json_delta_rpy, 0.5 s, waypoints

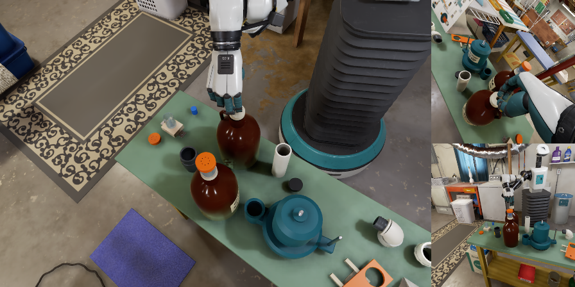R 532 -415 264, -1 4 -100, 100 9 0, 4, tips 16 40 122, 23 58 124, 6 58 124, -10 40 65, -22 39 59. Base. Camera 923 -320 817, -44 -19 -88, -21 97 -11

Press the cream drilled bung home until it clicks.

{"arm": {"position": {"x": -2.3, "y": -0.7, "z": -23.9}, "rotation": {"roll": 0.2, "pitch": 0.7, "yaw": -0.8}, "grip": 0.13, "thumb": {"thumb_x": -0.6, "thumb_y": -7.2, "thumb_z": 1.7}, "index": {"index_x": 1.0, "index_y": 2.0, "index_z": 1.0}, "middle": {"middle_x": 0.0, "middle_y": 2.0, "middle_z": 2.0}, "ring": {"ring_x": 0.0, "ring_y": 0.0, "ring_z": 1.0}, "little": {"little_x": 0.0, "little_y": 0.0, "little_z": 1.0}}, "base": {"forward": 0.1, "left": 0.2, "turn_left": 0.0}}
